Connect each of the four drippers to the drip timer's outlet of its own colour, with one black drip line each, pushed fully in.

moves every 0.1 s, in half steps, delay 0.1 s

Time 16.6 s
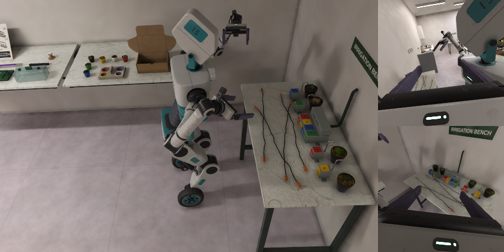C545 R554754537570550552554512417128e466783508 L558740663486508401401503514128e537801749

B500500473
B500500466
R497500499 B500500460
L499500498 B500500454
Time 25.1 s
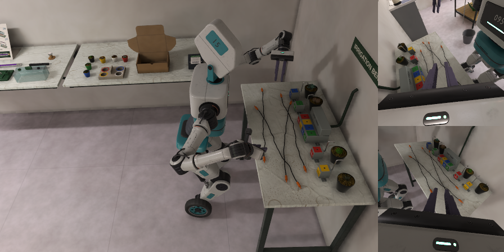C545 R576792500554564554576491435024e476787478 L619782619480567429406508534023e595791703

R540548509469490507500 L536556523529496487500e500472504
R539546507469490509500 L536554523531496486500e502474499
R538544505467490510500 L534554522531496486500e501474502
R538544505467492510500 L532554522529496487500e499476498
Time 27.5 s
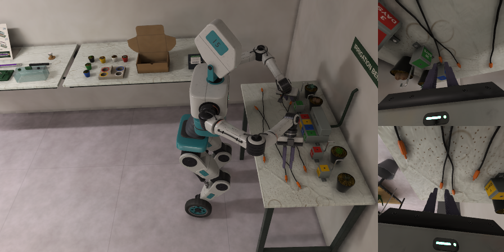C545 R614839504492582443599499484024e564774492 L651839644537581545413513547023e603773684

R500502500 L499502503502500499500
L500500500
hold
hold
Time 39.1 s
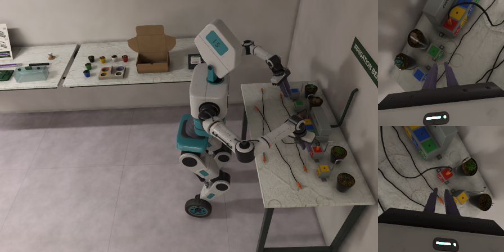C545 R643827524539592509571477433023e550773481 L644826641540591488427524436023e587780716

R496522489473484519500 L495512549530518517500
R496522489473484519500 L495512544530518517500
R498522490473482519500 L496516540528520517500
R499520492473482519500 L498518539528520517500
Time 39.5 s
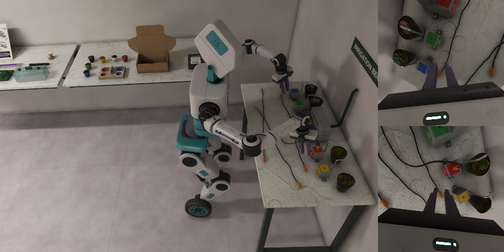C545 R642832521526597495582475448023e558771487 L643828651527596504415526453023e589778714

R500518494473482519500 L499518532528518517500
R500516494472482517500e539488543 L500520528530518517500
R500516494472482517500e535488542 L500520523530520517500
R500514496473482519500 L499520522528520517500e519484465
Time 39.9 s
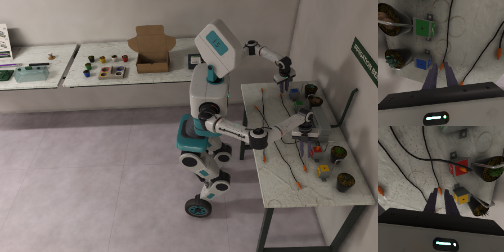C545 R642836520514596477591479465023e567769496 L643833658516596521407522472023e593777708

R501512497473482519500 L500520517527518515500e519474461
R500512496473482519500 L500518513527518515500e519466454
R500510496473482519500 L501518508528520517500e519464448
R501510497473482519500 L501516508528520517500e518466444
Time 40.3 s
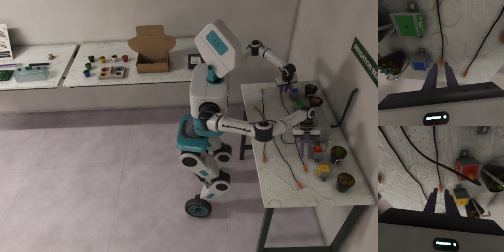C545 R642839519505591459597487482023e575768506 L643837661509592539401514490023e597772700

R502506499472482517500 L502514506527518515500e515470443
R500506500476484515500 L501510504525516514500e514482446
R501504497481488513500 L501506502519514510500e510488458
R502502499488492509500 L501504502511508507500
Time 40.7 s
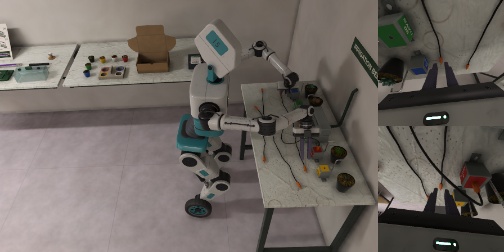C545 R642840519500582443600497496023e580769516 L643840663504583555400502504023e600766688

R500500500 L500502500506504504500
L500502500
R500500500500500500500
hold
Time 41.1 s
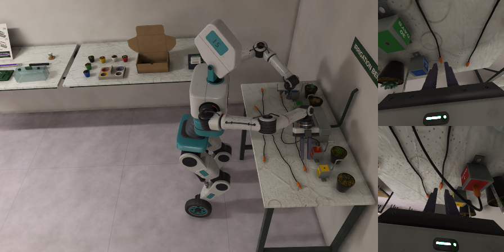C545 R642840518499580440600500498023e582770519 L644840663504581559400499507023e601766684

hold
hold
R499512492 L500512506
R498524484500502500500 L500524513499498498500e500506506
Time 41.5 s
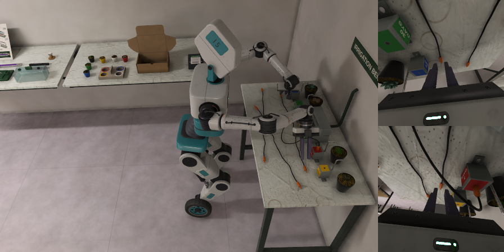C545 R642840518499580440600500498023e582770519 L644840663504581559400500507023e601766684

R495538476 L501538521e501510508
R495544474500504500500 L502542523500498500500
R497538480 L500538517500498500500
R500528487 L500528511
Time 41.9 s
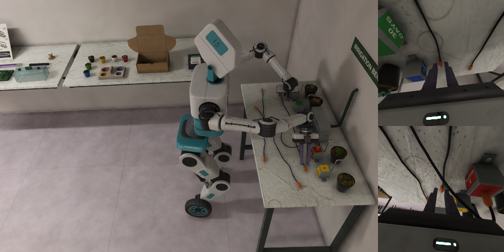C545 R642849513497580440600500496023e581773517 L644848667503581559400500506023e601768686

R500518494 L500520506
R499514496 L501512504
R499508498 L501506502
hold
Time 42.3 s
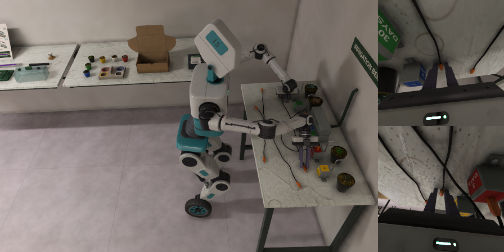C545 R641852512498580440600499496023e581775516 L644852668504581559400501505023e602770686

R499504498498500501477 L500502500500500500477
hold
hold
R499504498501502502500
hold
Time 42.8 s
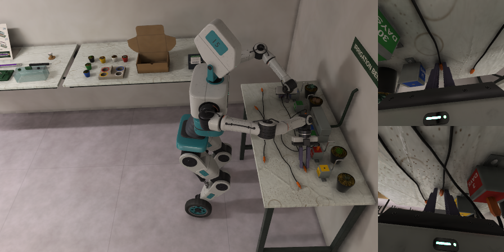C545 R641852512499580440600499497023e581776516 L644852668504581559400501505012e602770687

hold
R502504499
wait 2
R500496500502500499500 L501486497497498499500
R500484500504502499500 L502470493495496498500
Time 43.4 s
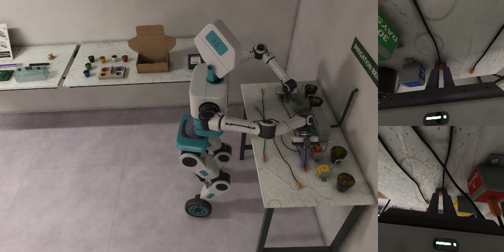C545 R641852512498580440600500496012e581776516 L644852668504581559400500505012e602770687

R500464500511508494500 L500444483489492493500
R499450503517512487500 L498426473483488489500
R499444503523516483500 L497422458477484485500
R498444501525518482500 L498428448473482485500
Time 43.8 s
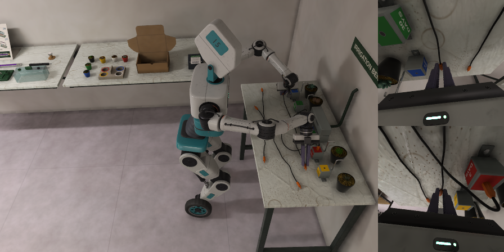C545 R641845512499584446599495491012e579772512 L644841665505585552400506499012e599765690

R499446496527518481500 L498438437472482483500
R500450494527518481500 L499448430472480483500
R499452492527518481500 L497460424472480483500
R498454490527518481500 L500468421472482483500
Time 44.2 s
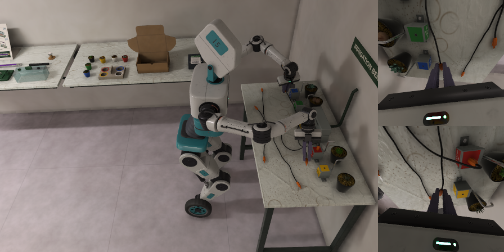C545 R641833512506593463596484475012e571766501 L643827652510593535403517483012e597759692

R501456485527518481500 L499476423472482483500
R502460482527518481500 L498480422470482483500e497488497
R504466477527518481500 L501484423470482483500
R508474476527516481500 L502486425472480483500
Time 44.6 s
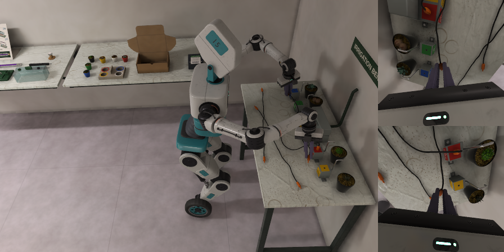C545 R641824509516597481588478459012e562765491 L643821635519597516409524465012e596756691

R514484475527518481500 L504492426471480481500
R521492477527518481500 L504494426471482481500
R528498483527518481500 L506496430470482483500
R532504488525518480500 L509498433470482483500
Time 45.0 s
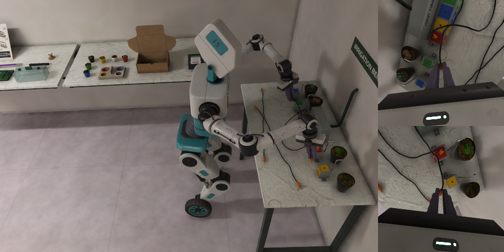C545 R643820504527596496580476444012e554767484 L644819620530596502418526449012e597756689

R533508492525518480500 L515502437471482481500
R532508494526518479500 L517502438471480481500
R530508495529518481500 L521504441472480483500
R529508498526518479500 L525504448472482483500
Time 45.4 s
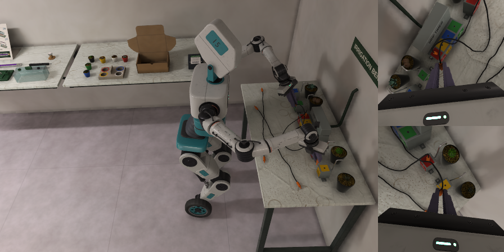C545 R651821502543590512566478428012e549772480 L646819604545588485431523431012e598758687

R528508500526518479500 L532506454471482481500e506514493
R524510502526518479500 L534508460470482481500e507516491
R522510501527518481500 L536510465470482483500
R520510501527516481500 L539514473472480483500
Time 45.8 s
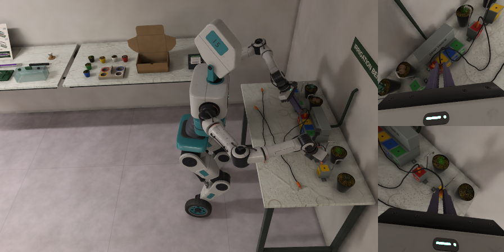C545 R657823501558579522552485416012e544778477 L653820594559577475445515418012e600761684

R518512502527516481500 L540516481474480482500
R515510501525516482500 L535516485474482482500
R511508500519512487500 L526514490480488486500
R506504500512508491500 L515510494486492492500
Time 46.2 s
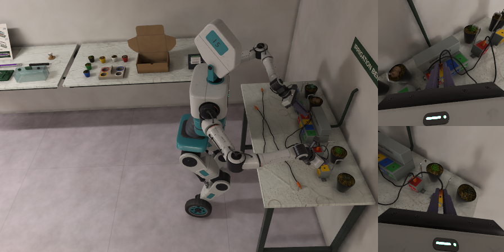C545 R661825502571565528540496408012e538783474 L661824589571563470458504409012e602769683

R503502501505504496500 L508504499494496496500
hold
hold
hold
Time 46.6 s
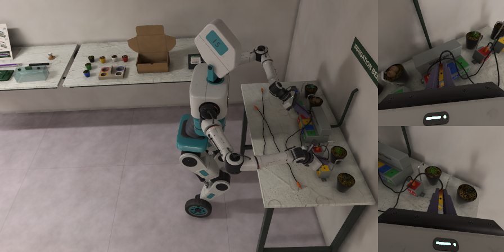C545 R662826502574560529536500407012e537784474 L663825588575558469461500408012e603772683

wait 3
R501510497 L501512504
R502522495 L503524507
R502524495502500499500 L503526507
R501518497 L501518502
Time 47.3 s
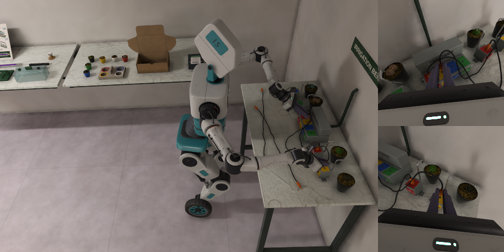C545 R662829501574560529537500407012e537785474 L664828589575559469461500408012e603774683

R500514500500500500500 L500514500
R500514500 L500514500
R500516500499500503500e503498501 L500514500499500503500
R498516501e504494500 L498516501
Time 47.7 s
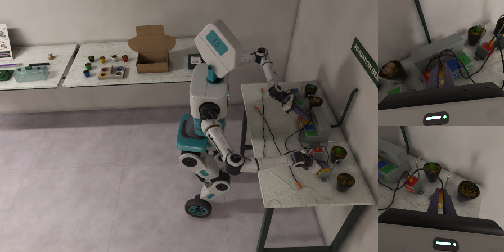C545 R662832501574560529537500407012e537786474 L664831589575559469461500408012e603776683

R498524501500500504500 L498522501501500504500e500500496
R497534499498500507500 L498530501504500505500
R496540500 L496536501505500507500
R496546500497500510500 L496544501503500509500
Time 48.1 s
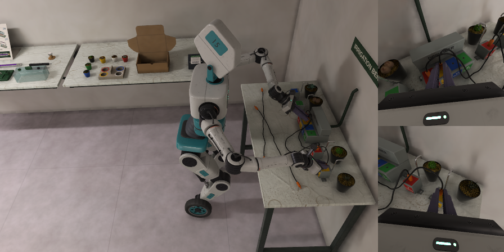C545 R662833501575560529536500407012e538786474 L663833589575558469461500408012e603776683

R495554498 L494552502504500511500
R493562498497498514500 L494558502505500513500
R493554498 L496550501
R495552498 L496546501
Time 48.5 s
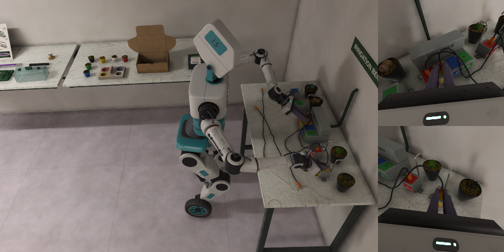C545 R662835501575560529536499407012e538787474 L663835589575558468461500408012e603778683

R496538500498500511500 L496532501504500511500
R497522499499500509500 L498516501503500507500
R498508501500498506500 L500502500501500504500
R500498500501500502500 L500492500500500500500
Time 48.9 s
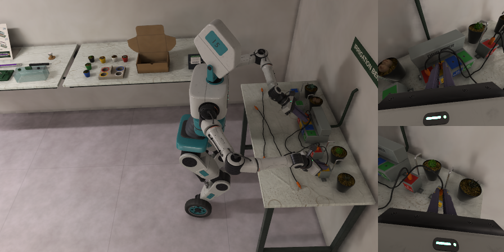C545 R662835501575560529536499407012e538787474 L663835589574559468461499408012e603778683

R500496500500500500500 L500490500
hold
hold
R500496500502500499511 L500488500499500498511
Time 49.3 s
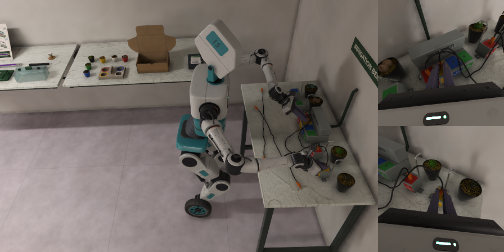C545 R662835501574561529536500407012e537787474 L663835589574560469461499408012e603778683

hold
R500496500499500498500
hold
L498496501
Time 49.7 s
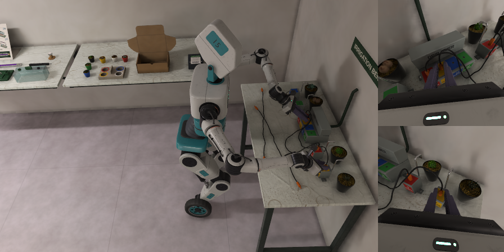C545 R662834501574560529537500407023e537786474 L664833589574559468461499408023e603778683

hold
R498502501 L498506501
R493496498 L489496504e499490503
R487488494 L478486510
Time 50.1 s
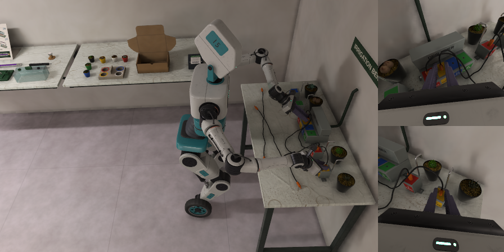C545 R662834501574560529537500407023e537786474 L663833589574559468461499408023e603777683

R478480491498498501500 L461472521503500501500
R468474488495496504500 L446462527505502502500
R463468486488492507500 L438464534509504507500
R464468488483486511500 L434472542514508514500e479454536
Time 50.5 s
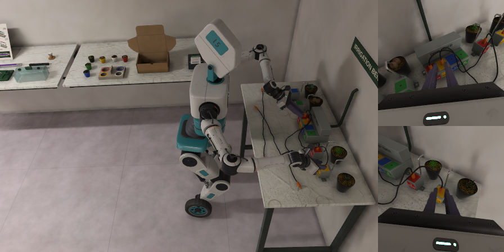C545 R657830499573561529538499407023e533784473 L656828593574560469461501408023e602773688

R462472491477482513500 L435484548518510519500e476454539
R461480493473480514500 L436494547520512520500e477464536
R460490496471480515500 L438502546521512522500e478472534
R459498498472480517500 L440506546521512522500e480476527
